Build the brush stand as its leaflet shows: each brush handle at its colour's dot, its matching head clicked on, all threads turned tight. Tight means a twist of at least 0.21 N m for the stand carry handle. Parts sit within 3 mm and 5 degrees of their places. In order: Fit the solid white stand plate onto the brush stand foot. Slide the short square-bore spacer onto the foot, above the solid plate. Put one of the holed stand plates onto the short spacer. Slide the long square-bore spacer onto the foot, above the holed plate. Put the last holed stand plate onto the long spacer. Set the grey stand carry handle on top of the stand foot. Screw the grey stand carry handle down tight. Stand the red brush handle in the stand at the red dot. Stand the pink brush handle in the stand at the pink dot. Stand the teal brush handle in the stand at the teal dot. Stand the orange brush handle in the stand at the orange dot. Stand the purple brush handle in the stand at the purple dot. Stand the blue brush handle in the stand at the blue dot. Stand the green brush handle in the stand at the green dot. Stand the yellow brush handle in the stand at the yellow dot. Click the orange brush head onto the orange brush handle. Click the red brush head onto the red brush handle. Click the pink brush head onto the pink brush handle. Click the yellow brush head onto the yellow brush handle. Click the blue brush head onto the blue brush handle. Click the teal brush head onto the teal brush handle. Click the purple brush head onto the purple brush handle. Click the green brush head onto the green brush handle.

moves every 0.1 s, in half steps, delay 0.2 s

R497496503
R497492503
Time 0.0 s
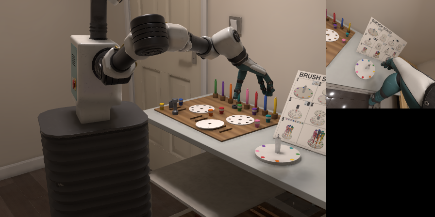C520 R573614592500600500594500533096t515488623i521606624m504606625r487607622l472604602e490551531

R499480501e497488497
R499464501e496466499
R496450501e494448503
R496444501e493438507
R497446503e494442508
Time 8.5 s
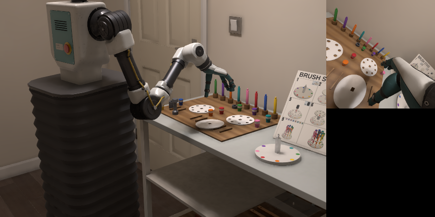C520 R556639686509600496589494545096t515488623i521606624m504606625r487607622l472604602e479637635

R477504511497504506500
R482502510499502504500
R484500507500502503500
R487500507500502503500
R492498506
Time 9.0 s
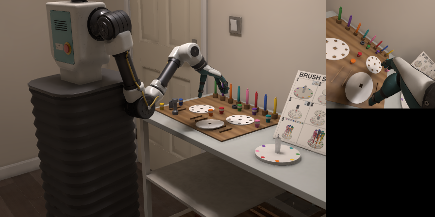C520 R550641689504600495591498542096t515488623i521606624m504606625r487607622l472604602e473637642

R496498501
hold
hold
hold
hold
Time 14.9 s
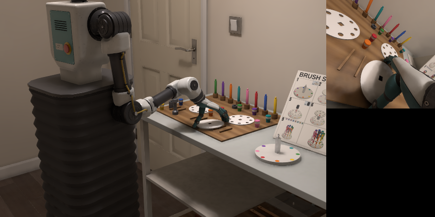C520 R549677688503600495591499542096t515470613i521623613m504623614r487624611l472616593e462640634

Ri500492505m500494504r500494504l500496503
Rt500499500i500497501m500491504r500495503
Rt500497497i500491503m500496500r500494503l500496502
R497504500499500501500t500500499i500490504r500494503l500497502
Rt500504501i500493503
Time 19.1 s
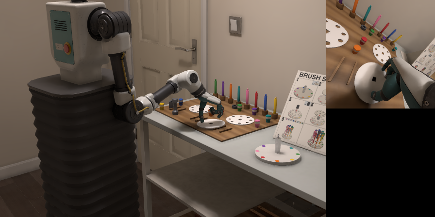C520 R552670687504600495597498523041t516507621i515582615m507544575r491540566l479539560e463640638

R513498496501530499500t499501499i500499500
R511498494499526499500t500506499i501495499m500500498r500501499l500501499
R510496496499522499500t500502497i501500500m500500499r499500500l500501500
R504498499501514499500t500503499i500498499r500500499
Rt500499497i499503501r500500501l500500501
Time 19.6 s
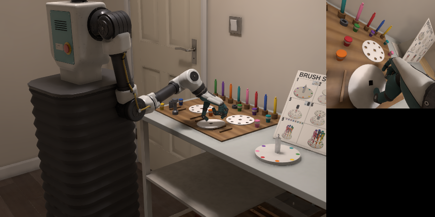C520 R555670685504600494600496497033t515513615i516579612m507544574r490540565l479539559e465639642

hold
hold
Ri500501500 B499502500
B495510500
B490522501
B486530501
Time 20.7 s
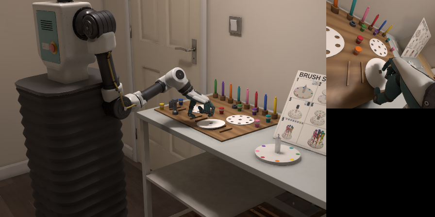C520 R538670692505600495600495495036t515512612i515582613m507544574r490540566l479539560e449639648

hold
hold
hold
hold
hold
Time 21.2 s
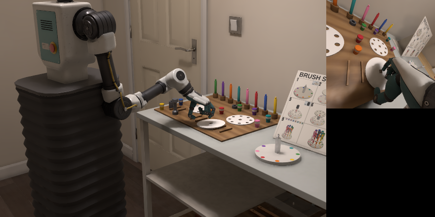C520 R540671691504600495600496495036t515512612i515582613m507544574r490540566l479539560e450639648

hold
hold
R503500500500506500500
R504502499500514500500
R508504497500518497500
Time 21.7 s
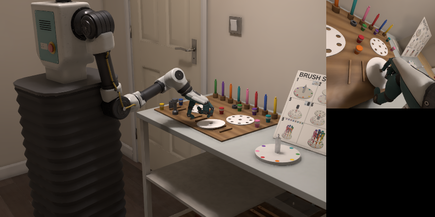C520 R540671691504600495600496495036t515512612i515582613m507544574r490540566l479539560e450639649

R510506496500518497500
R508512497500514500500
R504514499500510500500
R500510500
hold
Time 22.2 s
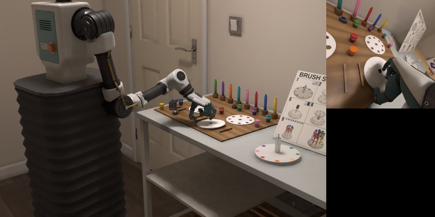C520 R542674690504600495598495480036t515512612i515582613m507544574r490540566l479539560e452638651

hold
hold
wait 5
R499504501
R499510501
R497512500
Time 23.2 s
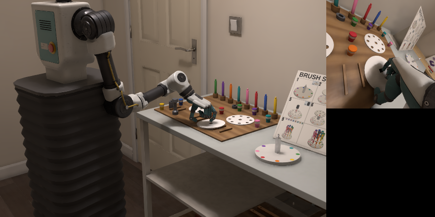C520 R542675690504600495598495479036t515512612i515582613m507544574r490540566l479539560e452638651

R497512500
hold
hold
R499502501497500500500t501505495i501495495
R499504501
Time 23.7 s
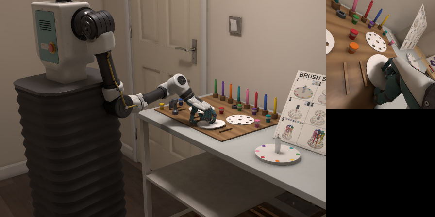C520 R542678690504600495598495479035t515512612i515582613m507544574r490540566l479539560e452638651

R499504501t500501500i500500501
Rt499502502i500496502m500500499r500500499l500500499
Rm500500498r500500498l500500498
Rt500504499i501494497r500500497
R497504500m500500498l501500498
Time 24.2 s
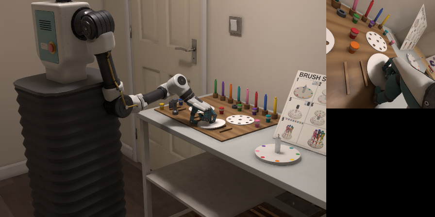C520 R542678690504600494598495479032t515515610i515580612m507544573r490540566l478539560e452638651

R497502500
R497492500500500500500
R497480500
R499472501
R499472501t501505499m500500499r500501499l500500499
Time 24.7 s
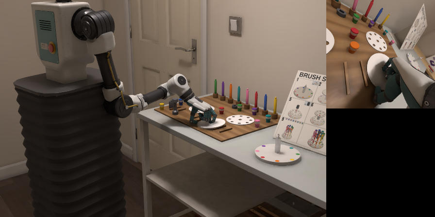C520 R542678690503600494598495479032t515515609i515579610m507544571r490540563l479539557e452638651

R499480501
Rt501507499i501494499m500500499r500501499
hold
Rt500508498i501492498m500500499r499500499l500501499
R497496497
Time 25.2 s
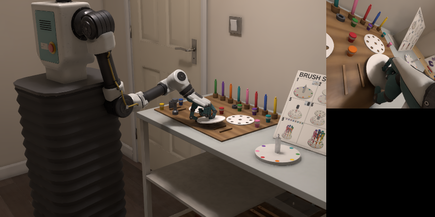C520 R542673690504600494598495479032t516515609i516579610m507544570r491541562l479539556e452638651

R497486480501504499500t500509498i501491498m500500498r500500498
R499478459503510500500
R497484429503516500500t500511498i501489497l500500499
R497494404503522500500
R496498391504524501500t501512498i502488497m500500499r500501499
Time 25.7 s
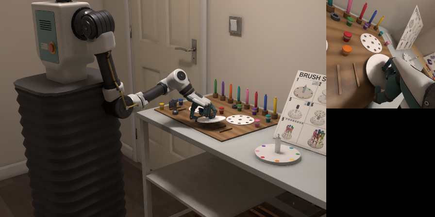C520 R542671684503600495596495474031t516515609i516579609m507544568r490541561l479540555e453639644

R497498393504524501500t501513497i502488497l501500499
R502500394504526501500
R509500395504526501500t501514496i502487496m500500499r499500499
R521500397503526500500
R534500398503528500500t501516496i502486496m500501499l500501499
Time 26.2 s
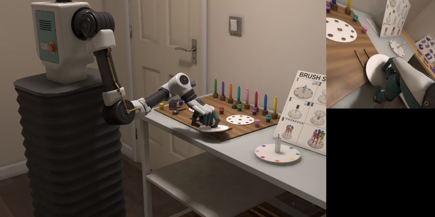C520 R542672655502600499588498452030t516515609i516578609m507544567r490542560l479540554e458633613

R548500407504528501500
R560500415504528501500t500517496i502484495m500500499r500501499
R569500422504528501500
R578498428503526500500t501518495i503483495m500500499r500501499l500500499
R585498435503524500500
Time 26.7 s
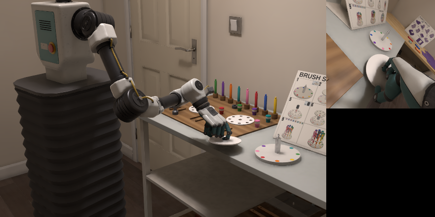C520 R554673628501600503573502431030t515516609i516578609m507544566r490542558l478541553e474616592

R584498439503524500500t502520494i503482494m500501499r500500499l500500499
R581498442503522500500
R574500449503520500500t502521494i503481494m500500499r500500499
R554504463501516499500
R533508479501510499500
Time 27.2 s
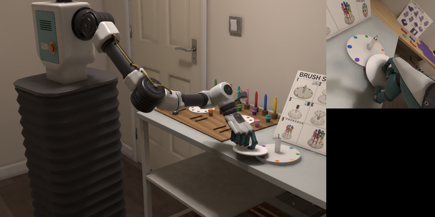C520 R577673610501600507555505417031t515516609i516578609m507545564r490542557l478541552e488612600

R514506492
hold
hold
hold
hold
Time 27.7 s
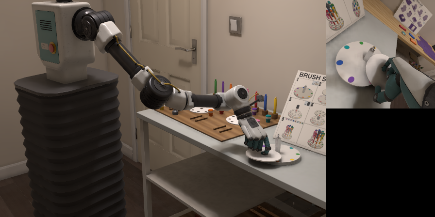C520 R584675606502600508550507413030t515516609i517578609m507545564r490543557l478541552e491613605

hold
hold
hold
hold
R494498500501500499500t503521493m500500499r500501499l500501499
R494502500504502496500
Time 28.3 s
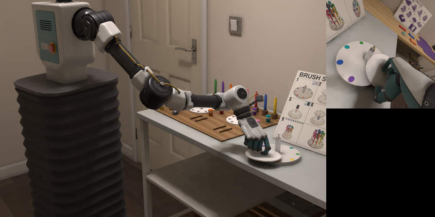C520 R584675606502600508550506413030t515516609i517578609m507545564r490543557l478541552e491613605

R496502499506502494500
R494502500506500494500
R494500500504500496500
R496500499504500496500
hold
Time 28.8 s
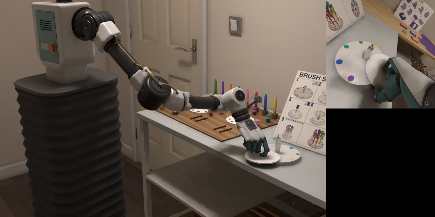C520 R583677606506599513549508413030t516516609i517578609m507545563r490543556l478542551e489612602

hold
Rt501516495i501485496
Rt500506499i500495499
Rt500499502i500501502
Rt499498504i500502504
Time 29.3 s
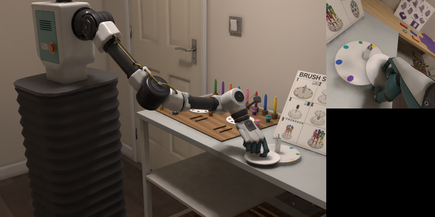C520 R583677606507599514549509414030t516516609i516578609m507545563r490543556l478542551e488612601

R497486500
R497474500t501499502
R499462501t501500500i500502502m500500502r500499501l500499501
R497458503t500499500i499502501m500499506r500500503l501498504
R497472503t499498500r500499504l501499503
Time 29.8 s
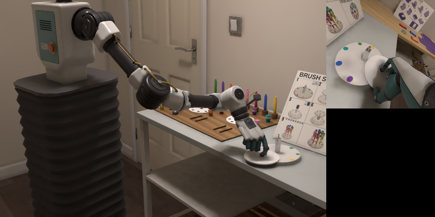C520 R583672606507599514549509413034t516514613i516580614m507545563r490543556l478542551e489609597

R499486501i499502500m500500506r500497505l501498505
Rm499500506r500498505l500500503
Rt500499500r500499504l500500503
Rr500500501l501499502
Rt500495503i500507501m500501506r500500501
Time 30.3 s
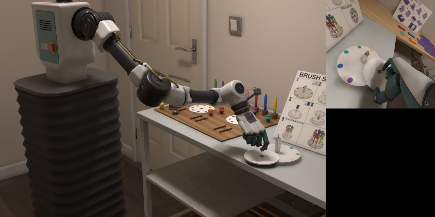C520 R583669606507599514549509413037t515512613i515583614m506544573r490541563l478540557e489606595

Rt501481506i501521501m499512524r499500513l501497506
Rt501465502i504537496m498546540r497522543l499505529
Rt500460491i506537492m498577530r496564548l494539546
Rt499470487m499574509r498582528l489579525
Rt499485489i503512495r500563502l491578497
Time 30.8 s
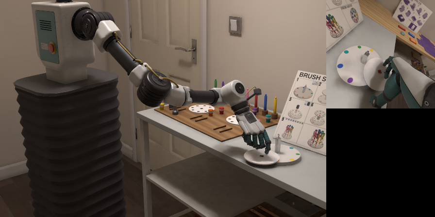C520 R583669606507599514549509413096t516479617i518618612m504585615r488560607l478544589e489606595

Ri501504498r501534489l498546482
Rr501515492l501514488
R497496503t500504504i500495504m500495504r500502501l502502499
R494496508496500501500t500504505
R491496517490500504500i500495504
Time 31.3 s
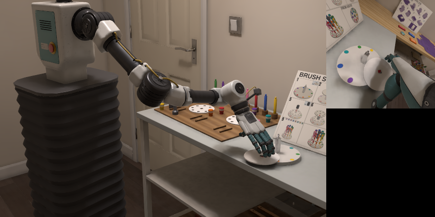C520 R583669606507599514549509413096t515464607i521629608m504629609r488629606l470621587e489606595

R490496521486500506500t500503502i500499500m501500500
R490498524486500506500t500509505i500496503m500498501
R493498516490500504500t500502501i500501500m500501500
Rt500505503i500497502m500498501
Rt500496498i500501499m500500501
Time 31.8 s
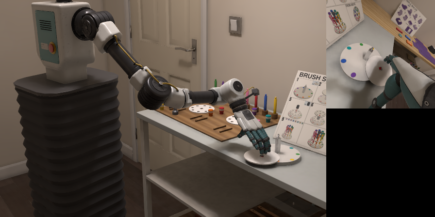C520 R581669610502600504549502413096t515473614i521623613m504624613r487625610l471620589e490613603

R497496500t500501501i500498502m500499501
Rt500506504i500496503m500497501
Rt500498499i500501500m500501500 B499494500
Rm500501499 B497485500
B495476500
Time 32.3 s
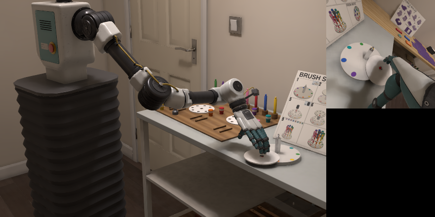C520 R581669610502600503549502413096t515475616i521620614m504622614r487625610l471620589e490613603

B494471500
B494473500
B496479499
B498489499
hold
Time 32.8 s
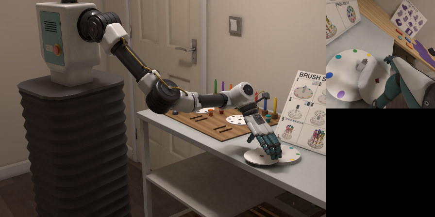C520 R589670597502600504549503413096t515470612i521624613m504624613r487625610l471620589e498613591

hold
hold
hold
hold
hold
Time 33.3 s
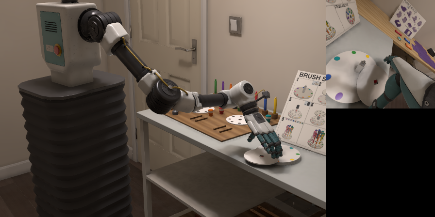C520 R588669598502600503549502413096t515470612i521624613m504624613r487625610l471620589e498613591

hold
hold
R494496508496500501500
R493500513494500503500
R494508511496500504500
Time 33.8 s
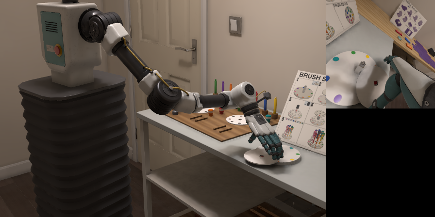C520 R589669597502600502549501413096t515470612i521624613m504624613r487625610l471620589e498613592

R497510506
R497506503
R497500500499500499500
hold
hold
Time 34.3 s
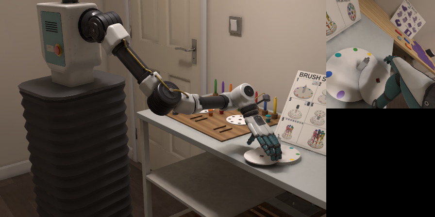C520 R588672599500600500549500413096t515470612i521624613m504624613r487625610l471620589e498615595

hold
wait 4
R496510501
R496522501
R494526503
R494522503
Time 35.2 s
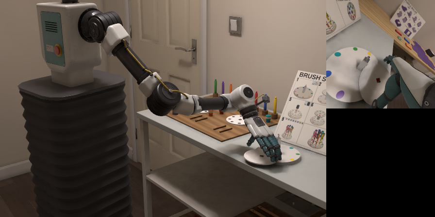C520 R588674599500600500549500413096t515470612i521624613m504624613r487625610l471620589e497617597

R496512501
hold
hold
Rt500504503i500493505m500495505r500493505l501495505
Rt500510507i500487509m500489509r500487509l501490509
Rt500511507i500487509m500488509r500487508l501489509
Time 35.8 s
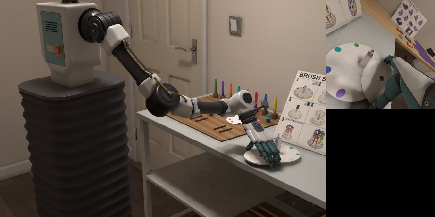C520 R587678599500600500549500413096t515470613i521623613m504623614r487624611l471620590e497618598

Ri500496502m500494503r500494504l500495504
R497498500t500498498i500495502m500499500r500494503l500494504
Rt500500499i500492503m500498500
Rt500506502i500490504m500496501
Rt500511505m500496501r500499501
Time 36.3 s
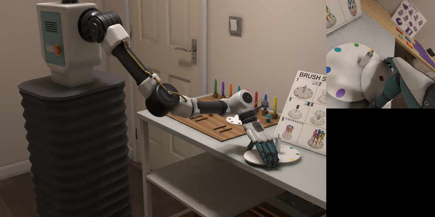C520 R587678599500600500549500413096t515473615i521615619m504615621r487610620l472607600e497618598

hold
R499496501t499511503i499488505m500493502r500498501l500498502
R499488501r500496501
R499480501t498509502i499487505
R497476500
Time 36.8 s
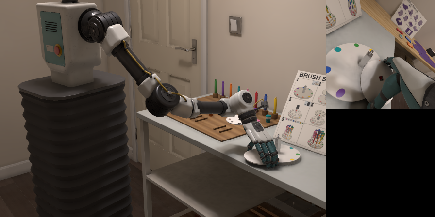C520 R587677599500600500549500413096t517478618i521616619m503614621r487610620l472605602e497618598

R497476500t496507502i499486505m501492502r501497501
R499482501
hold
hold
hold
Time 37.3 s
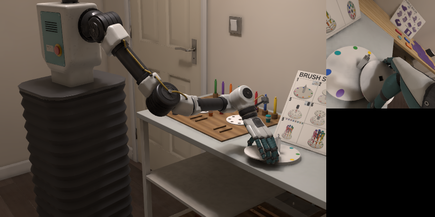C520 R587673599500600500549500413096t516478617i521615619m503614622r487610620l472604603e497616595

R497470500
R500442500
R501416501500496500500
R504406504501490501500t496507502m502492502
R510418507501480501500
R516440510500470500500
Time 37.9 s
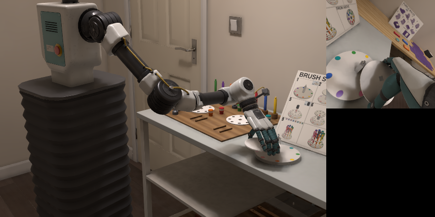C520 R588660599500600500551500414096t516478617i521615619m503614622r487610620l472604603e500608587

R520466511501466499500
R521482513501464499500
R520490514501466499500
R520492514501466499500
R520492511501466499500
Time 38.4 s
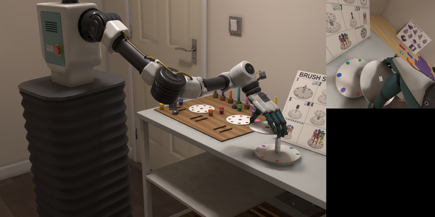C520 R593650602501600501574500432096t515478617i522615619m504614622r488610620l472604603e502598579

R520492511501466496500
R518492513501466496500
R520492514501464499500
R521490513501466499500
R520494511501466499500
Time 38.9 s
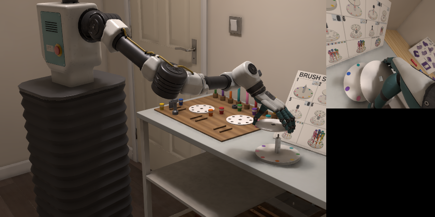C520 R599649605502600502591499460096t515478617i522615619m504614622r488610620l472604603e503593576

R517514511501470499500
R513534510501476499500
R504542507501486499500
R499536504
R496522501
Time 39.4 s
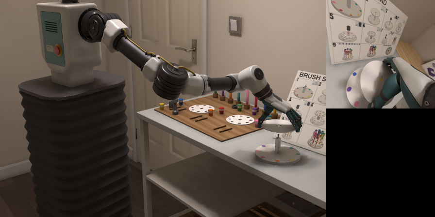C520 R604654608501600504599499486096t515478617i522615619m504614622r488610620l472604603e503598580

hold
Rt498507503m500492502r501496501
hold
hold
hold
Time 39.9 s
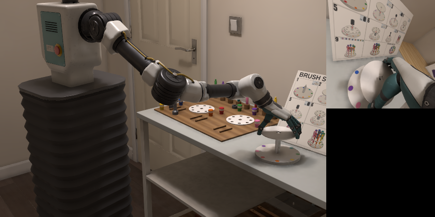C520 R604658608502600504599499487096t515476617i522614620m504613622r488609620l472604603e502601581

Rt499509502i498489504m501494501r500498501
hold
hold
Ri499488505r500496501
hold
R499498501
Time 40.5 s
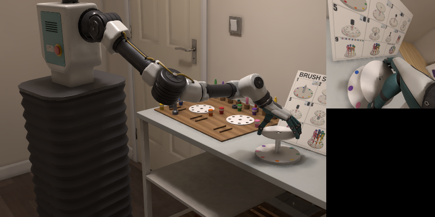C520 R604658608502600504599499487096t516478617i521615619m504614622r487610620l472604603e502601581

R499502501499502499500
R497504500497502497500
R497506500t496507502m501492502r501496501
R497506500
R499506501
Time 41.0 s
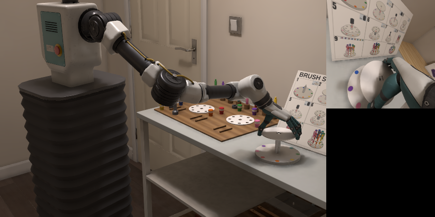C520 R604659608503600503599498486096t516478617i521616620m504614622r487609620l472604603e501603583

R499506501
R496506501
R496506501
R497506500
R499504501
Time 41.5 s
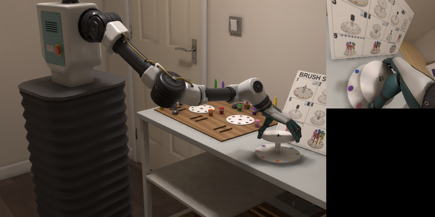C520 R604662608503600503599498486096t515478617i521615620m504613622r488609620l472604603e501605584

hold
hold
hold
R497510500
R497526500
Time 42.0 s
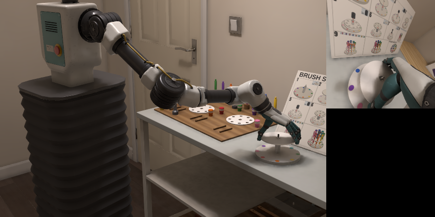C520 R604663608503600503599498486096t515478617i522615620m504613622r488609620l472604603e501605585

R499534501
R499532501501500499500
R497530500
R497526500
R499514501
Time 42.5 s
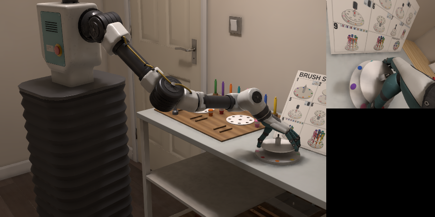C520 R604672608503600504599497486096t515478617i522615620m504613622r488609620l472604603e500610590

hold
hold
R497496500501500501500t497507503i499491503m501495501r500497501
Rt498502501i499497501m500498500r500499500
Rt499499499i500501499m500501499r500501499l500501500
